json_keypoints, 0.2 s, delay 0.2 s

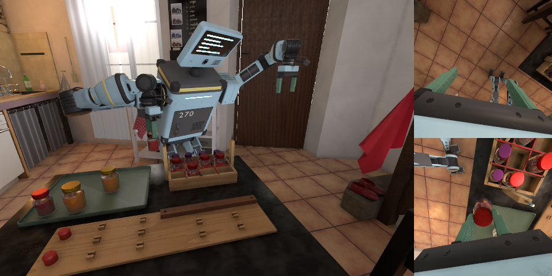R 332 -328 927, -1 0 -100, 100 9 -1, 39. L 465 367 1080, 0 0 -100, 0 -100 0, 110. Base. Camera 1091 -543 1172, -79 51 -33, 55 84 -1
{"right": {"points": [333.1, -328.0, 1046.7, 302.3, -331.2, 927.1, 360.8, -325.6, 926.3]}, "left": {"points": [464.8, 366.7, 1199.6, 464.8, 301.8, 1079.5, 464.8, 431.8, 1079.7]}, "base": [0.0, 0.0, 0.000]}

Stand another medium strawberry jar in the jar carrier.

{"right": {"points": [403.8, -240.1, 1056.1, 378.3, -247.9, 936.5, 425.1, -232.5, 935.7]}, "left": {"points": [464.9, 367.2, 1199.5, 465.0, 302.2, 1079.5, 464.9, 432.2, 1079.5]}}
